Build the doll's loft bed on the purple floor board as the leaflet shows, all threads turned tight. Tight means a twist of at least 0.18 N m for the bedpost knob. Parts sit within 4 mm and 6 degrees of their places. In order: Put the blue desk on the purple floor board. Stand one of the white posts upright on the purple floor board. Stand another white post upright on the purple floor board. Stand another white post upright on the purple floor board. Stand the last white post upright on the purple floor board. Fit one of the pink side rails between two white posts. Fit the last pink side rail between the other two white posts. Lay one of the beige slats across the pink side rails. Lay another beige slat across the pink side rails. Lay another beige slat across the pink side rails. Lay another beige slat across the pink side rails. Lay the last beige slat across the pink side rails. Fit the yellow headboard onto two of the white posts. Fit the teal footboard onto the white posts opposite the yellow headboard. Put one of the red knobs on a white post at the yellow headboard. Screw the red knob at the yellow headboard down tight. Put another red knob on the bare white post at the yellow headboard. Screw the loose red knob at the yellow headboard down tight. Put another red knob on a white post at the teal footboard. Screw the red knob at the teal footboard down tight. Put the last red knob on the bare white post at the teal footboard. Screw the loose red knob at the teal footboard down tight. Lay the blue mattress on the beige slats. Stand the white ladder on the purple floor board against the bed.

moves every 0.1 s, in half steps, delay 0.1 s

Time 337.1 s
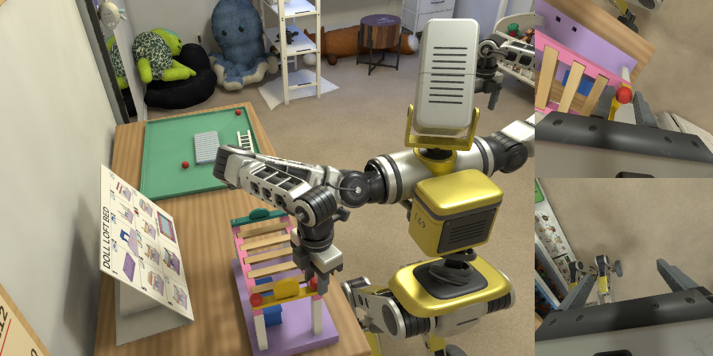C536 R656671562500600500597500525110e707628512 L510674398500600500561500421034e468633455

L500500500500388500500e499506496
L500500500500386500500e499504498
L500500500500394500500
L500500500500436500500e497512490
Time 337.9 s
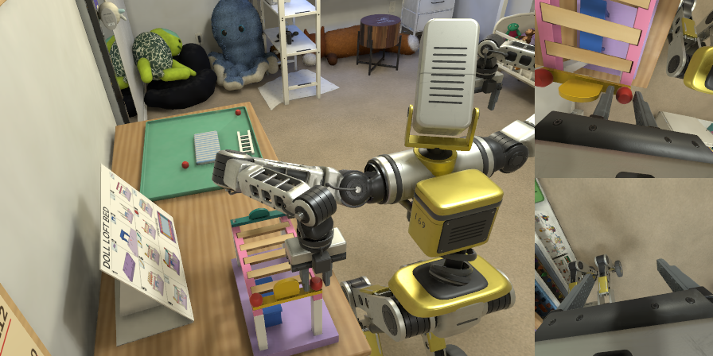C536 R656671562500600500597500525110e707628512 L510674398500600500597500524034e467636454

L500500500500548500500
L500500500500590500500
L500500500500610500500
L500500500500612500500
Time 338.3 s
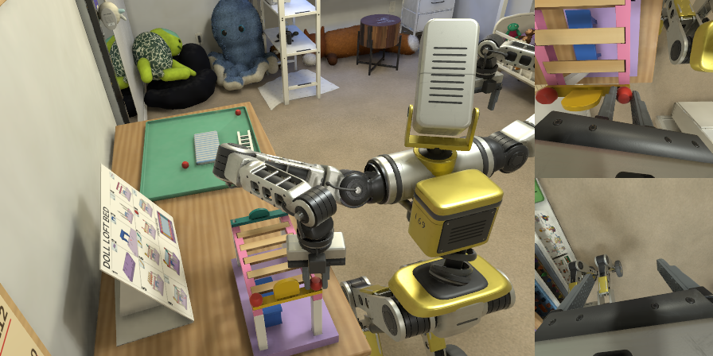C536 R656671562500600500597500525110e707628512 L510674398500600500599500488025e469631456

L500500500500612500500
L500500500500614500500
L500500500500614500500
L500500500500612500500
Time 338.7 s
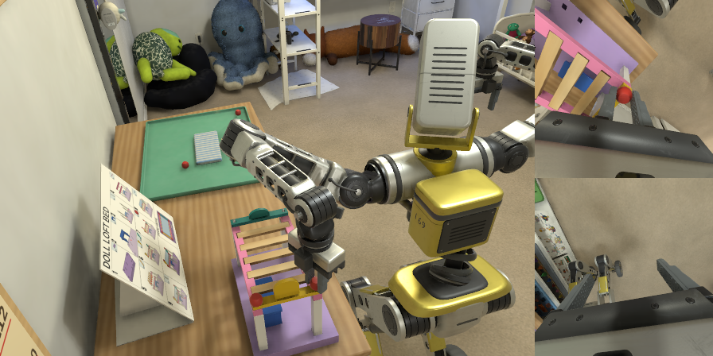C536 R656671562500600500597500525110e707628512 L510674398500600500556500417025e475619461

L500500500500612500500
L500500500500612500500
L500500500500612500500
L500500500498612501500
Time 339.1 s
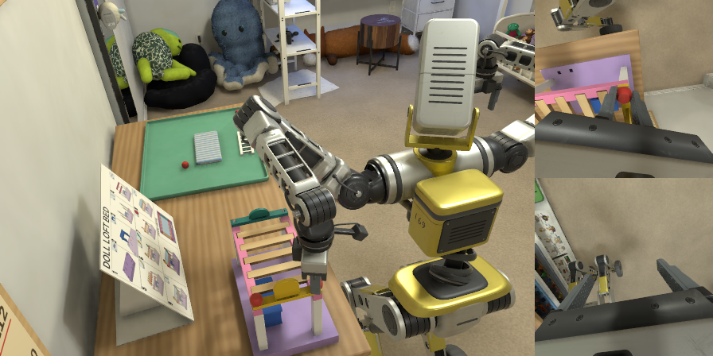C536 R656671562500600500597500525110e707628512 L510674398500600500484500401025e485607464

L500500500498612501500
L498500501500612500500
L498500501500612500500
L500500500501612502500e543476498
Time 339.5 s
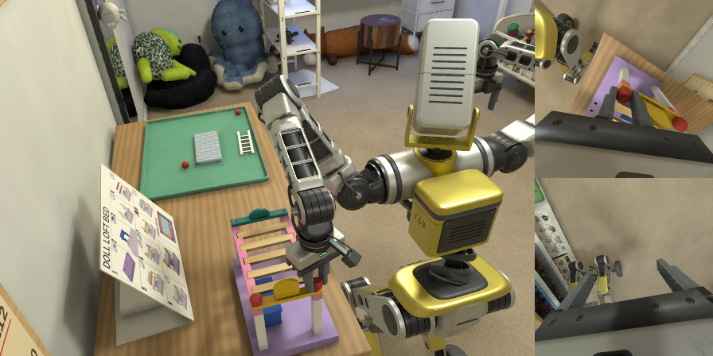C536 R656671562500600500597500525110e707628512 L510674398500600500410501457025e498597466

L500500500501612502500e516492499
L498500501500612500500e504498501
L498500501500612500500e500500500
L500500500501612502500e500500500
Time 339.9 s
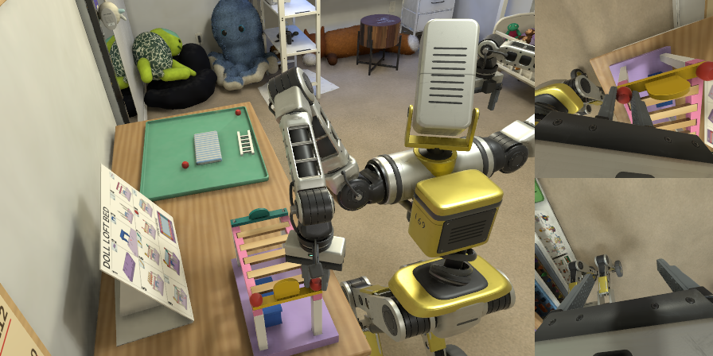C536 R656671562500600500597500525110e707628512 L510674398501600500408501540025e504594466

L500500500501612502500e499500498
L500500500501614502500e506498498
L498500501501614502500e510496497
L498500501500612500500e506498498
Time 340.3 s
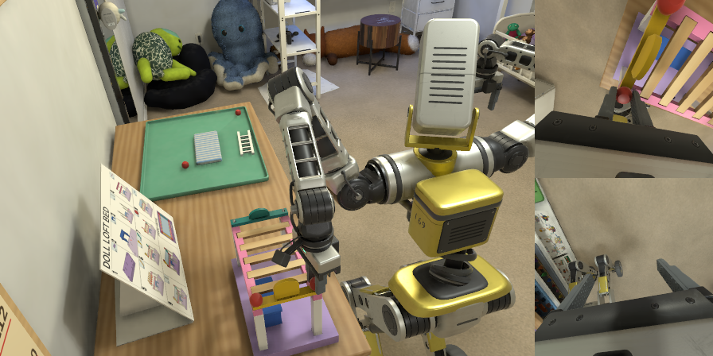C536 R656671562500600500597500525110e707628512 L510674398500600500470501596025e504594466

L500500500502612499500e501498498
L500500500502614499500e515492495
L500500500500614500500
L501500502500604500500e553478490
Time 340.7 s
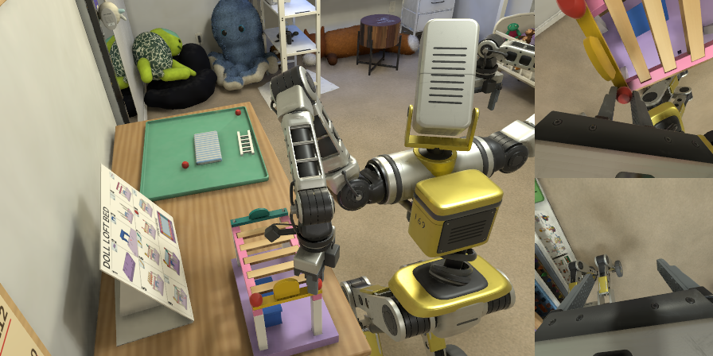C536 R656671562500600500597500525110e707628512 L510674398500600500543500590025e506593465

L500500500500564500500
L500500500502522499500
hold
L500500500500500500500
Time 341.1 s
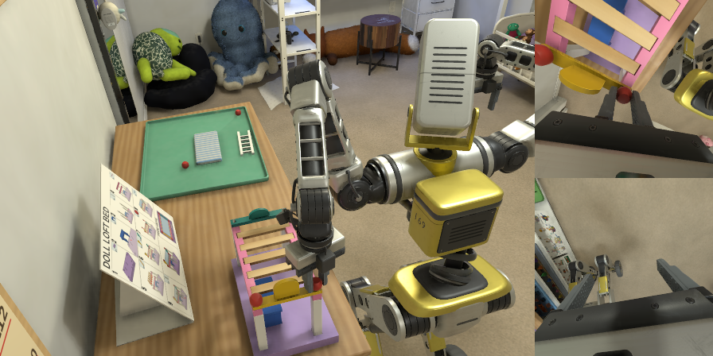C536 R656671562500600500597500525110e707628513 L510674398500600500587500549025e514590464

hold
L500500500500492500510
L500500500500454500509e462514507
L500500500500412500500
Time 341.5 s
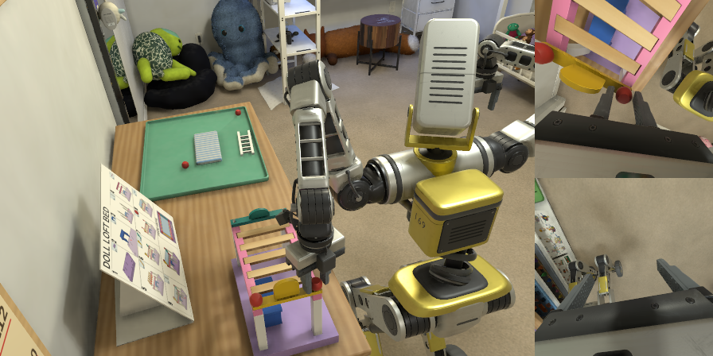C536 R656671562500600500597500525110e707628512 L510674398500600500584500554035e514590464

L500502500500392500500
L500500500500390500500
L500500500500390500500e430544502
L500500500500390500500
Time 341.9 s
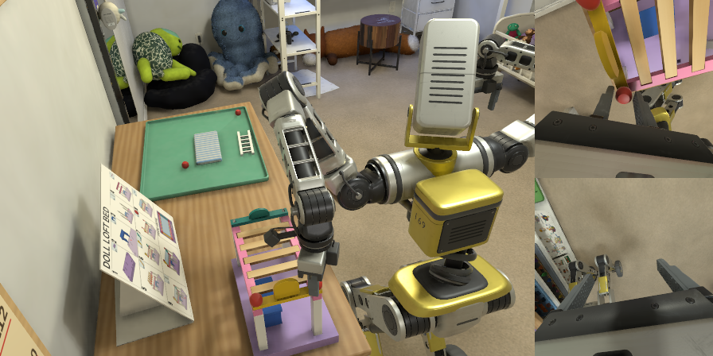C536 R656671562500600500597500525110e707628512 L510674398500600500519500598034e499597466

L500500500500390500500
L500500500500390500500e441552492
L500500500500390500500
L500500500500390500500
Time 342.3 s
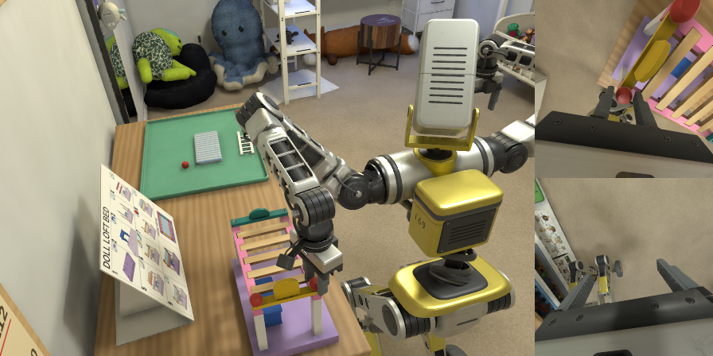C536 R656671562500600500597500525110e707628512 L510674398500600500439500579034e485608465

L500500500500390500500
L500502500500390500500e457556481
L500502500500390500500
L500500500500390500500
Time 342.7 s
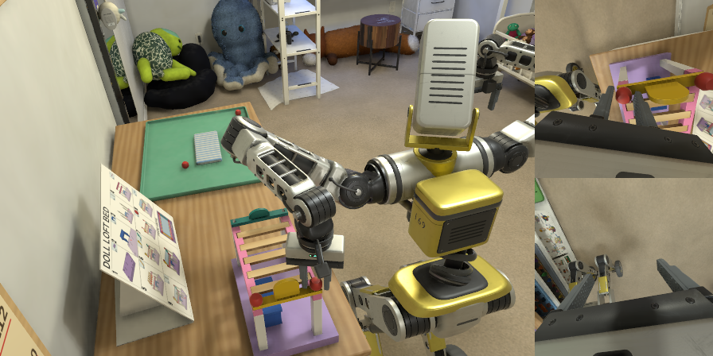C536 R656671562500600500597500525110e707628512 L510675398500600500400500507034e475619461

L500500500500390500500
L500500500500390500500e474554476
L500500500500390500500e482542480
L500500500500390500500e492522488
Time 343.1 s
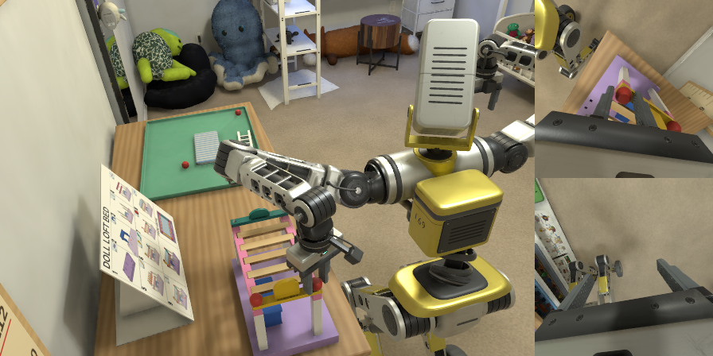C536 R656671562500600500597500525110e707628512 L510674398500600500428500430034e469631457

L501500502500390500500e501502496
L500500500500390500500e502496499
L500500500500390500500e499502498
L500502500500390500500e499502498
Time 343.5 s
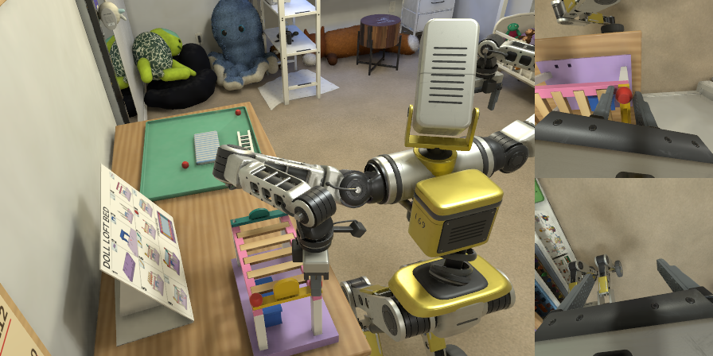C536 R656671562500600500597500525110e707628512 L510674398500600500494500400034e468633455

L500500500500388500500e502496499
L500500500500388500500e500500500
L500500500500390500500e499504498
L500500500500390500500e500500500
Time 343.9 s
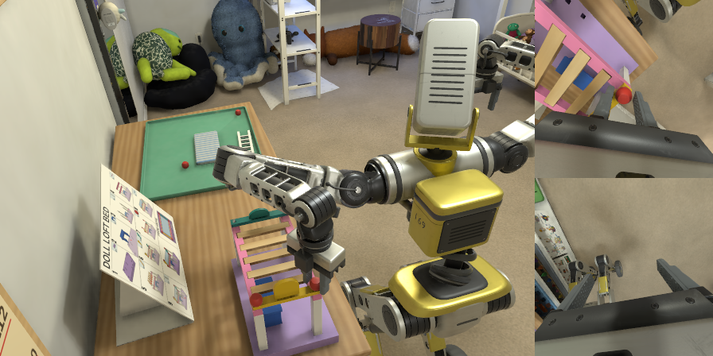C536 R656671562500600500597500525110e707628512 L510675398500600500578500437034e468633455

L500500500500390500500e497506497
L500500500500396500500e498504499
L500500500500436500500
L500500500500478500500
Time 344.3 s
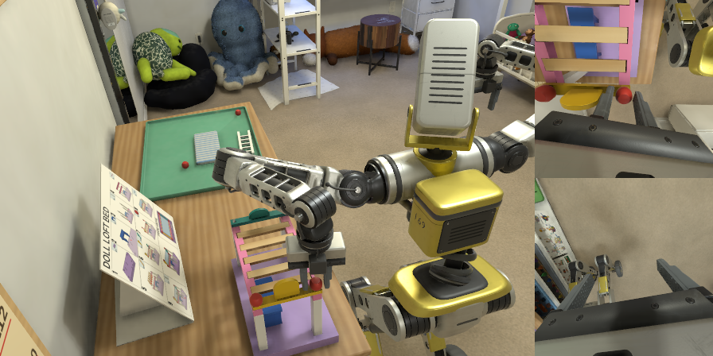C536 R656671562500600500597500525110e707628512 L510675398500600500600500503034e468634455

hold
L500500500
L500500500500508500466
L500500500500548500500
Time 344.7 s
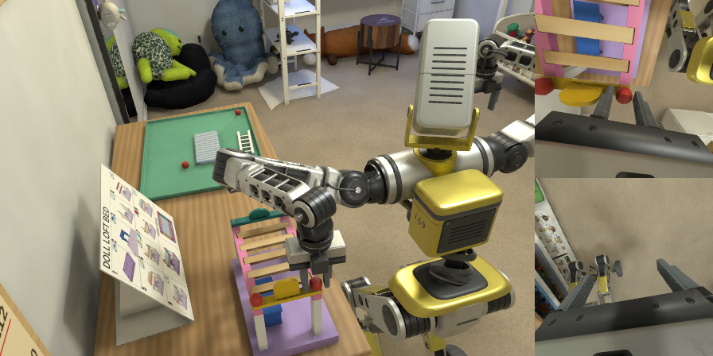C536 R656671562500600500597500525110e707628512 L510675398500600500599500513034e468635454

L500500500500590500500
L500500500500608500500
L500500500500610500500
L500500500500610500500
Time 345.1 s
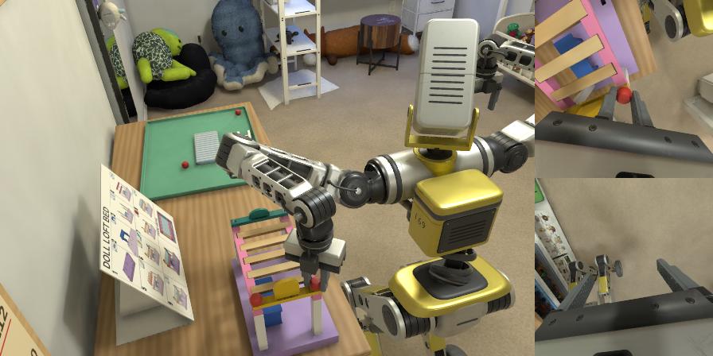C536 R656671562500600500597500525110e707628512 L510675398500600500591500458025e471627458

L500500500501610502500
L500500500501610502500
L500500500500610500500
L498500501500612500500
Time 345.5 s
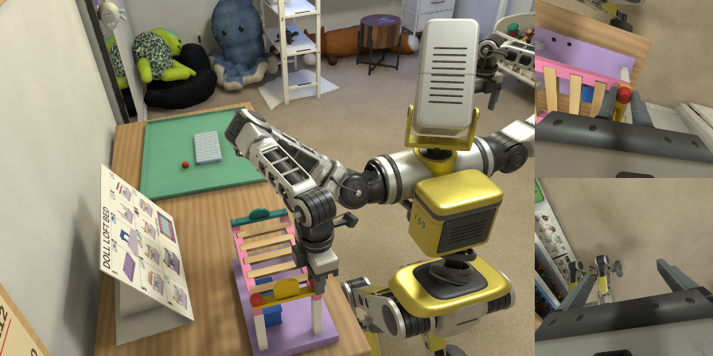C536 R656671562500600500597500525110e707628512 L510675398500600500519500402025e478616462

L500500500500612500500e556444515
L500500500500610500500
L500500500501610502500
L500500500501610502500
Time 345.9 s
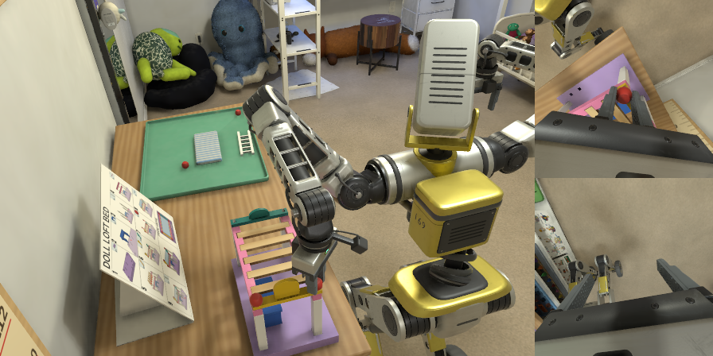C536 R656671562500600500597500525110e707628512 L510675398500600500439500421025e489604465

L500500500500610500500
L498500501500610500500e550470500
L498500501500610500500e525486499
L500500500501610502500e512494499
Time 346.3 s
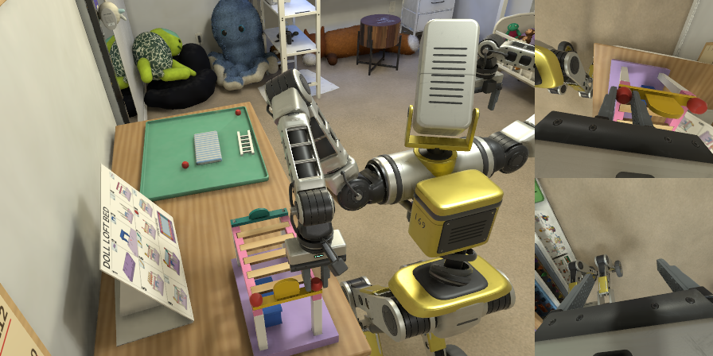C536 R656671562500600500597500525110e707628512 L510675398500600500400500493025e502595465

L500500500501610502500e506496500
L500500500500610500500e500498500
L498500501500610500500e498500501
L500500500501612502500e504498499
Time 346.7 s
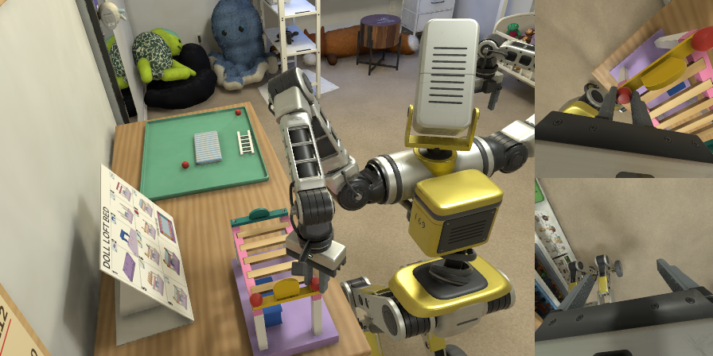C536 R656671562500600500597500525110e707628512 L510675398500600500428500570025e504594465

L500500500501612502500e506498500
L500500500500610500500e502498499
L500500500500610500500e500500500
L500500500500610500500e500500500
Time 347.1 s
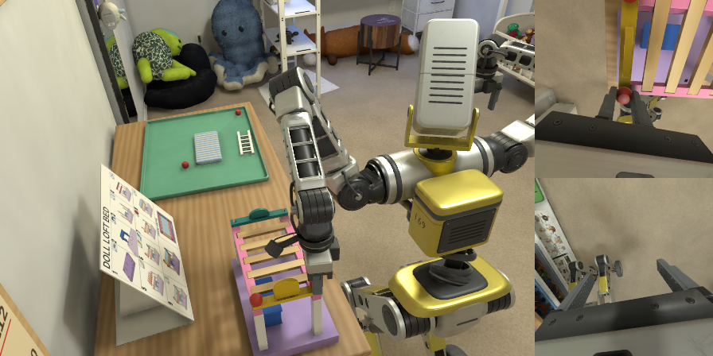C536 R656671562500600500597500525110e707628512 L510675398500600500504500600025e504594465

L500500500500612500500e522490498
L500500500500612500500
L500500500500604500500e553478490
L500500500500564500500
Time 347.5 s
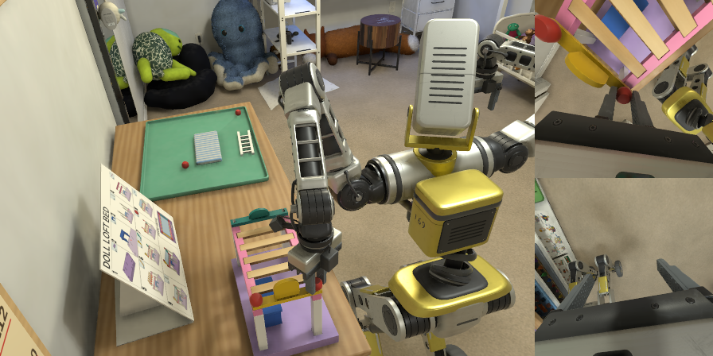C536 R656671562500600500597500525110e707628512 L510675398500600500577500563025e510592465

hold
hold
L500500500500500500500
L500500500500492500510
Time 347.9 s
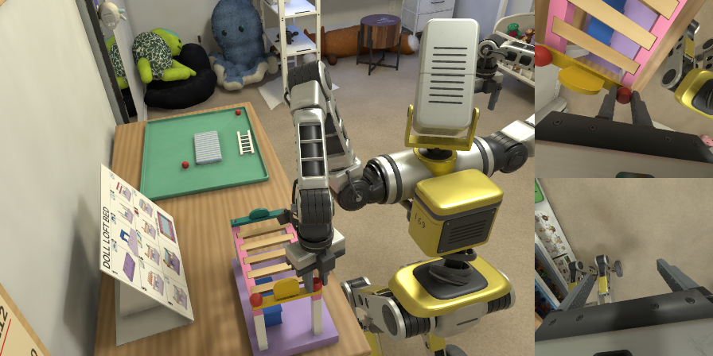C536 R656671562500600500597500525110e707628512 L510675398500600500588500548025e514590464

L500500500500452500509
L500500500500412500500e436528510
L500500500500394500500
L500500500500390500500
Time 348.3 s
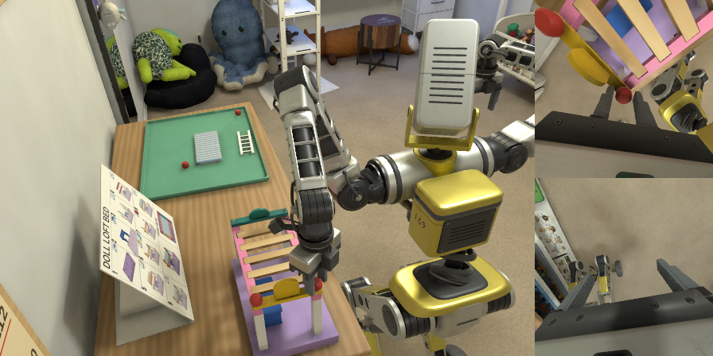C536 R656671562500600500597500525110e707628512 L510675398500600500558500582034e507593465

L500500500500390500500e430542502
L498500501500390500500
L500500500500390500500
L502500499500390500500e443550492
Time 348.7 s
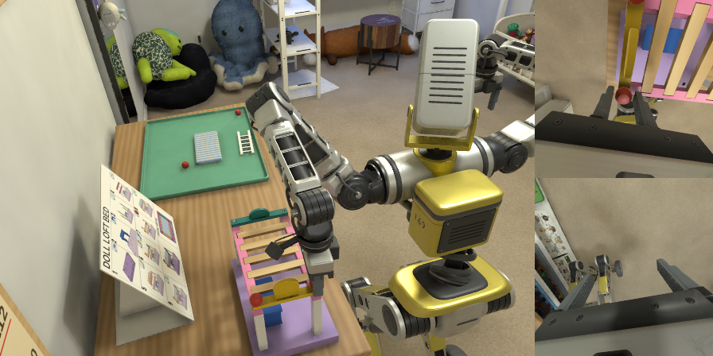C536 R656671562500600500597500525110e707628512 L510675398500600500477500597034e491602466

L500502500500390500500
L498502501500390500500
L500500500500388500500e456554484
L500500500500388500500
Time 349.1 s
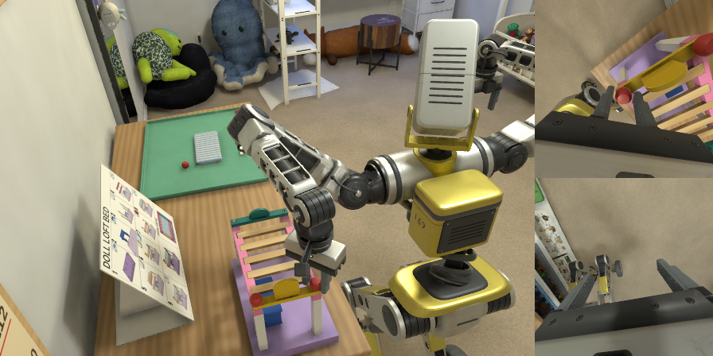C536 R656671562500600500597500525110e707628512 L510675398500600500418500557034e480613463

L500500500500390500500
L500500500500390500500e469552478
L500500500500390500500
L500502500500390500500
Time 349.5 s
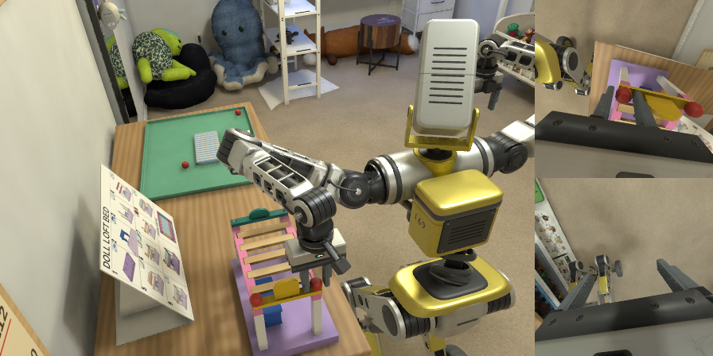C536 R656671562500600500597500525110e707628512 L510675398500600500406500465034e472625459

L502500499500390500500
L500500500500390500500e490524488
L500500500500390500500e499502498
L500500500500390500500e502494501
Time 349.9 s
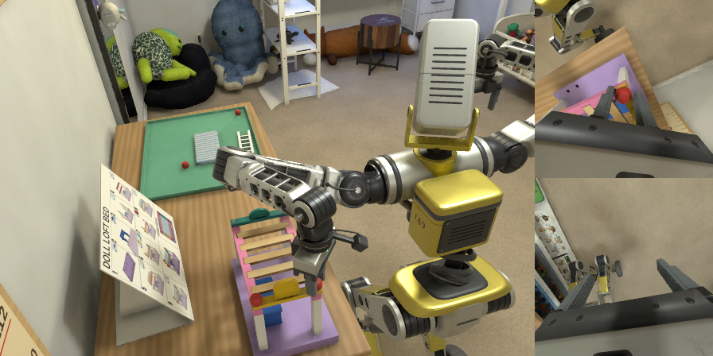C536 R656671562500600500597500525110e707628512 L510675398500600500463500407034e468634455

L500500500500390500500e500500500
L500500500500388500500e499502498
L500500500500388500500e500500500
L500500500500390500500e500500500
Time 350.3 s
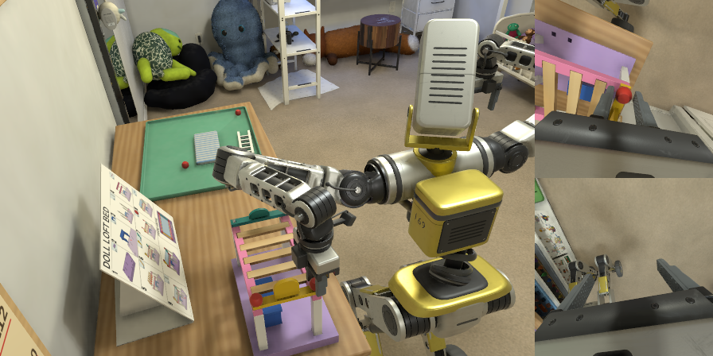C536 R656671562500600500597500525110e707628512 L510675398500600500545500411034e468634455

L500500500500390500500e499502498
L500500500500388500500e500498500
L500500500500388500500
L501500502500398500500e499506496
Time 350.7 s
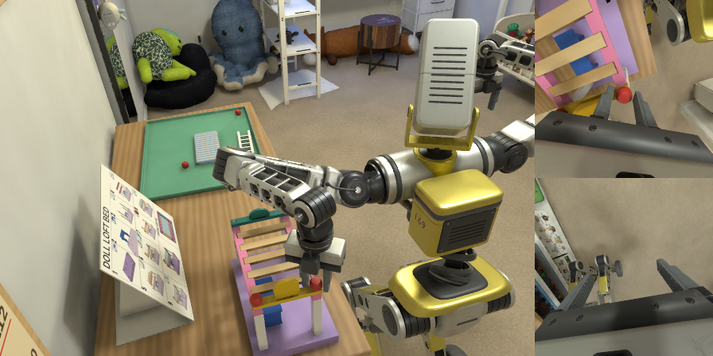C536 R656671562500600500597500525110e707628512 L510675398500600500597500475034e468634455

L500502500500436500500
Le503492503
hold
hold
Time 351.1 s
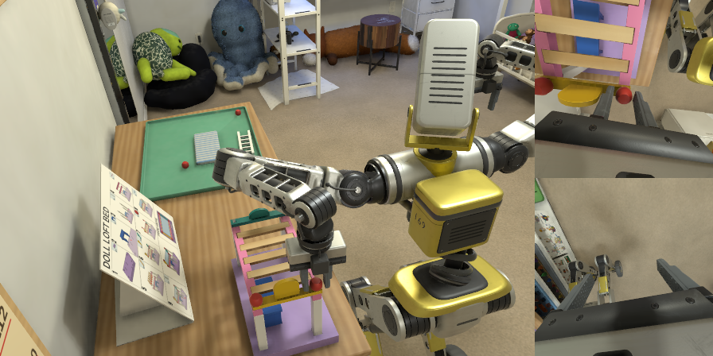C536 R656671562500600500597500525110e707628512 L510675398500600500599500514034e468635455

L500500500500546500466
L500500500500594500500
L500498500500610500500
L500498500500610500500
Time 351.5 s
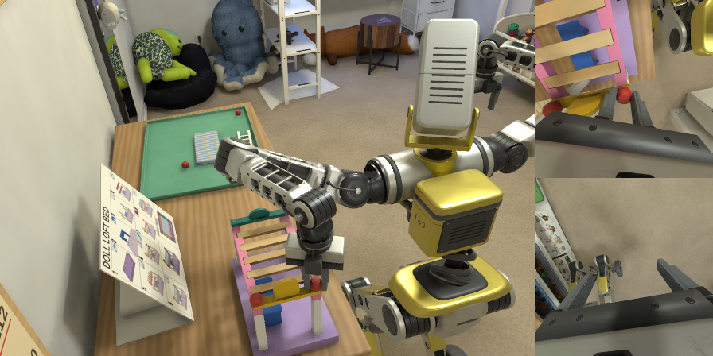C536 R656671562500600500597500525110e707628512 L510675398500600500595500469025e470630457

L500498500501612502500
L500498500501612502500
L500498500500610500500
L499498502500610500500
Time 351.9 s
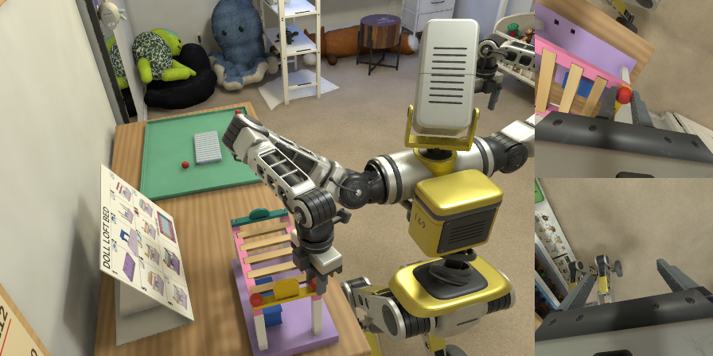C536 R656671562500600500597500525110e707628512 L510675398500600500539500408025e476618462

L500498500500610500500
L500498500501610502500
L500498500501610502500
L500498500500612500500
